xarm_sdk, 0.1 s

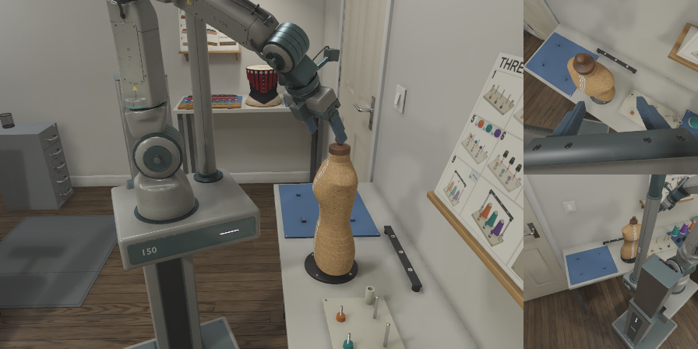R 270 340 463, -13 52 -84, 97 24 0, 80. Base. Camera 966 -104 740, -84 35 -42, 39 92 -2
arm.set_servo_cartesian([269.7, 339.9, 463.2, 179.7, -32.4, 104.2])
arm.set_gripper_position(616)
base.move(0.0, 0.0, 0.0)

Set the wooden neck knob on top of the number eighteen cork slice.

finish()
